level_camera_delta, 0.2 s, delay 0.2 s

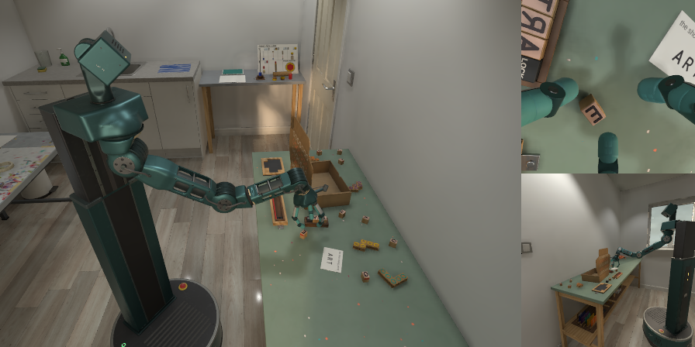R 195 849 922, 25 95 -18, -21 -12 -97, 56, tips 0 -36 152, 31 18 152, -31 18 152. Base. Camera 929, 0 55 83, 100 1 0

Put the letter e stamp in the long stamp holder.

R494505496497500496501t500500500i500500500m500500500
